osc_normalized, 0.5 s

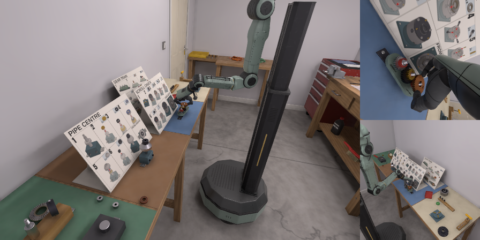R 478 72 60, -3 -49 -87, 99 10 -9, 30, tips 21 22 133, 22 89 132, 8 54 76, -14 51 68. Base. Camera 95 1312 654, 28 -83 -49, -94 -33 3

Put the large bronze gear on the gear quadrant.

[-0.001, -0.002, -0.042, 0.000, 0.000, 0.000, 0.75, 0.000, 0.000, 0.000, 0.000, 0.000, 0.000, 0.000, 0.000, 0.000, 0.000, 0.000, 0.000, 0.000, 0.000, 0.000]
